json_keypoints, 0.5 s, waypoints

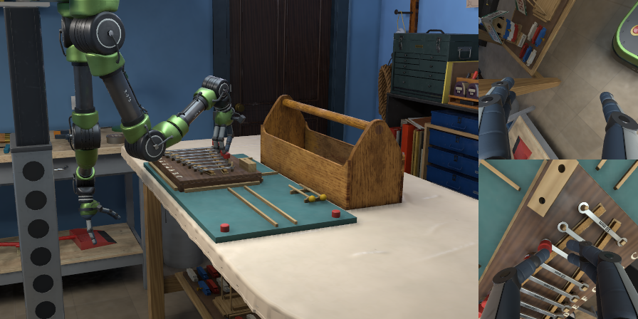R 544 9 1076, -4 -4 -100, -74 -67 5, 26, tips 0 -22 145, 12 21 147, -12 21 147. L 161 451 664, 54 2 -84, -74 -47 -49, 126, tips 0 75 145, 12 -74 147, -12 -74 147. Base. Camera -150 -1919 1528, 35 91 -23, 93 -36 0
{"right": {"points": [548.8, 13.7, 1196.0, 561.0, 24.6, 1075.0, 527.1, -5.7, 1077.4], "thumb": [0.0, -21.7, 145.2], "index": [11.5, 20.9, 147.0], "middle": [-11.5, 21.1, 146.7]}, "left": {"points": [96.4, 448.7, 765.1, 107.2, 417.3, 628.6, 215.1, 485.6, 699.6], "thumb": [0.0, 75.2, 145.4], "index": [11.5, -74.1, 146.5], "middle": [-11.5, -74.1, 146.5]}, "base": [0.0, 0.0, 0.000]}

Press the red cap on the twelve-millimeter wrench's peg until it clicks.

{"right": {"points": [547.5, 14.1, 1170.1, 559.9, 25.2, 1049.0, 525.4, -5.6, 1051.5], "thumb": [0.0, -22.5, 145.6], "index": [11.5, 20.2, 146.9], "middle": [-11.5, 21.2, 146.6]}, "left": {"points": [97.2, 449.3, 766.0, 106.4, 417.1, 629.6, 215.3, 485.4, 699.0]}, "base": [0.2, -0.1, 0.000]}
